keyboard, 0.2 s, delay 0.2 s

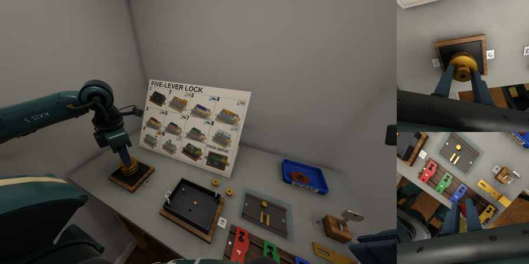R 226 226 56, -7 98 19, 92 -1 40, 12. L -237 313 307, 0 100 0, 66 0 -75, 33. Base. Head 24 34. Camera 400, 0 57 83, 100 0 0

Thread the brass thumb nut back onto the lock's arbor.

R> x12 L> q5
